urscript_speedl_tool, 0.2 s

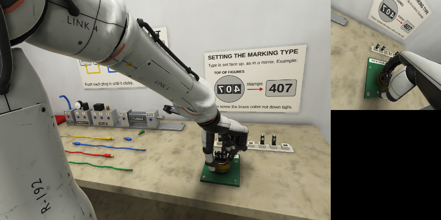R 138 397 573, 2 100 0, 73 -1 69, 65, tips 21 23 177, 34 109 178, 9 110 178, -14 57 94, -30 55 84. Base. Camera 1331, -4 33 94, 99 11 0

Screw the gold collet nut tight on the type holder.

speedl(in_tool([-0.002, 0.001, 0.000, -0.02, 0.00, -0.51]), a=5)
rq_move(132)
set_thumb([0.000, 0.000, 0.000])
set_index([0.000, 0.000, 0.000])
set_middle([0.000, 0.000, 0.000])
set_ring([0.000, 0.000, 0.000])
set_little([0.000, 0.000, 0.000])
set_base([0.000, 0.000, 0.00])
